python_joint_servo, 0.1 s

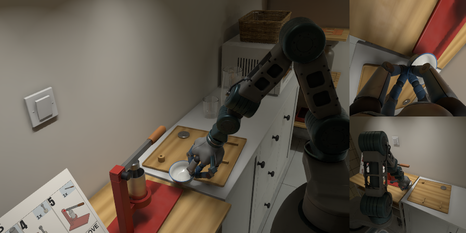R joints 67 -94 16 136 10 3 33, 492 -36 74, 45 3 -89, 88 -18 44, 6, tips 0 -13 157, 10 0 158, 0 12 157, -12 0 157. Torso joints 590. Camera 20 692 740, 53 -71 -46, -81 -58 -4
arm.servo_j([1.177, -1.634, 0.284, 2.368, 0.172, 0.056, 0.579])
arm.gripper.move(0.006)
arm.move_thumb(0.000, -0.013, 0.157)
arm.move_index(0.010, 0.000, 0.158)
arm.move_middle(0.000, 0.012, 0.157)
arm.move_ring(-0.012, 0.000, 0.157)
torso.move(0.590)

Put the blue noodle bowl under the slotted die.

arm.servo_j([1.150, -1.620, 0.280, 2.362, 0.039, 0.074, 0.498])
arm.gripper.move(0.000)
arm.move_thumb(0.000, -0.002, 0.151)
arm.move_index(-0.008, 0.000, 0.146)
arm.move_middle(-0.001, -0.006, 0.147)
arm.move_ring(0.006, 0.000, 0.147)
